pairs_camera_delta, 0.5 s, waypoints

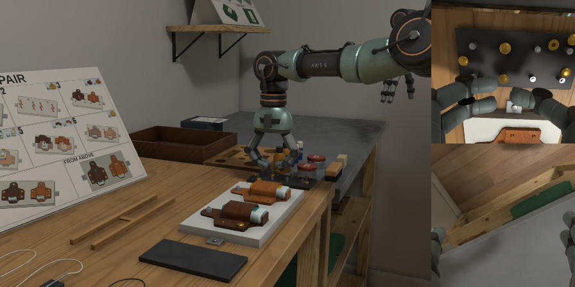R 586 -150 1433, 1 98 22, -78 14 -62, 126, tips 0 -75 146, 12 74 147, -12 74 147. L 130 58 1042, 0 98 22, 90 9 -43, 12, tips 0 15 130, 12 -14 131, -12 -13 131. Base. Camera 326, 0 -97 -22

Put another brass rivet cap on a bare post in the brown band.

R: position x=+0 y=+0 z=-1 rotation rx=+0.0 ry=+0.0 rz=-0.1 | L: position x=+0 y=+20 z=+4 rotation rx=+0.0 ry=-0.1 rz=+0.0 grip=+1 thumb thumb_x=+0 thumb_y=+0 thumb_z=+1 index index_x=+0 index_y=+0 index_z=+0 middle middle_x=+0 middle_y=+0 middle_z=+0 | base forward=+0 left=+0 turn_left=+0.0
